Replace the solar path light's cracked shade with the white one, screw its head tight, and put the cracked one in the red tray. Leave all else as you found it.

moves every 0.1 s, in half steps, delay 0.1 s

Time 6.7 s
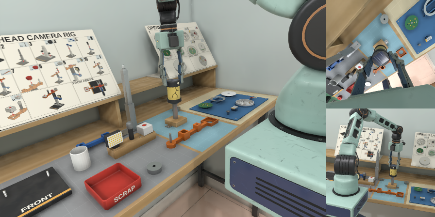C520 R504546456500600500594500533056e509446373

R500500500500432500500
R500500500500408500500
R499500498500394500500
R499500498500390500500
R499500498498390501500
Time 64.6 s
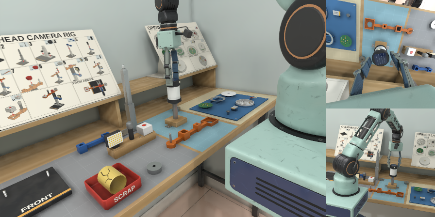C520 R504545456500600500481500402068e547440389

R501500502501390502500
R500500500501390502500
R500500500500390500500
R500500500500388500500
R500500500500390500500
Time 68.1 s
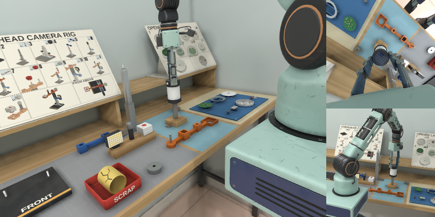C520 R504545456500600501497501400056e549439389

R498502501497610499500e478500494
R498504501497610499500
R500504500497612499500
R500504500500612500500
R500504500500610500500
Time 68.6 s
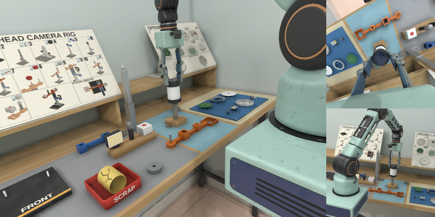C520 R504545456500600500412500452056e542438386

R500504500500610500500
R500504500500610500500
R500504500500612500500
R500504500499610498500
R500504500499610498500
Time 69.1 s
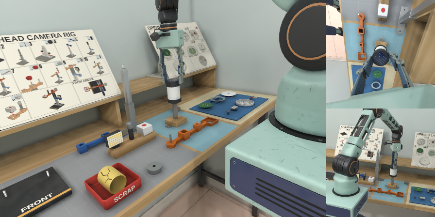C520 R504545456500600500414500552056e535438383

R500504500499612498500e480502493
R500504500499610498500
R500504500499610498500
R499504498499612498500
R499504498499612498500
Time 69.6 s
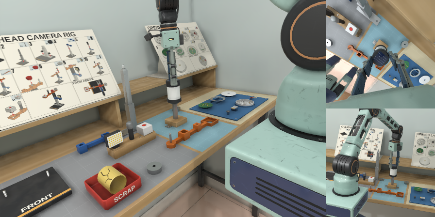C520 R504545456500600500501500600056e529438380

R499504498499610498500
R499504498499610498500
R499504498500604500500
R499504498500592500500
R499504498499566498500
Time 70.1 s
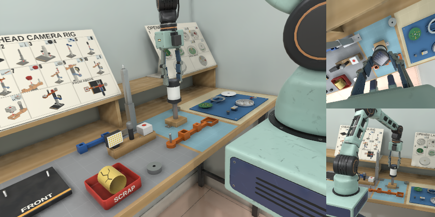C520 R504545456500600501585500552056e521440377

R499504498497530499500
hold
hold
R499504498500498500512
hold
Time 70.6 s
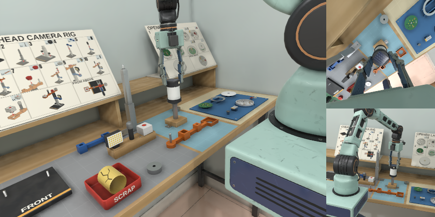C520 R504545456500600500595500532060e519441376

hold
hold
R500500500500494500500
R500500500500466500500
R500500500500432500500
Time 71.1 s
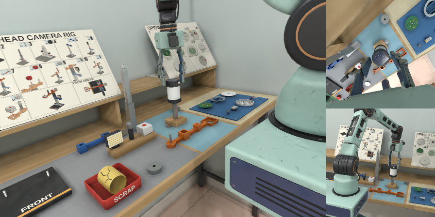C520 R504546456500600500590500543069e519441377

R500500500500408500500
R500500500500396500500
R501500502498392501500
R501500502498390501500
R500500500501390502500
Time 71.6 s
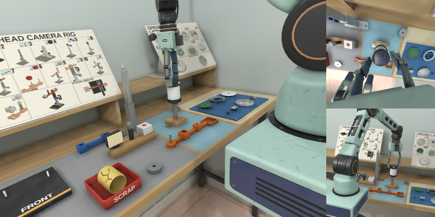C520 R504546456500600500517500598069e526439379

R499500498501390502500
R502500499500390500500
R501500502500390500500e531498514
R500500500498390501500
R500498500498390501500
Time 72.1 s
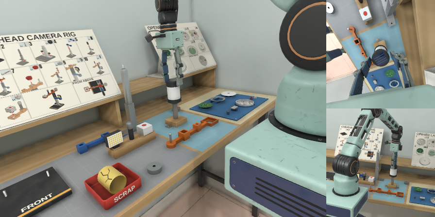C520 R504546456500600500424500565069e534438382

R500500500500390500500
R500500500501390502500
R502500499500390500500
R500500500500390500500
R500500500498390501500
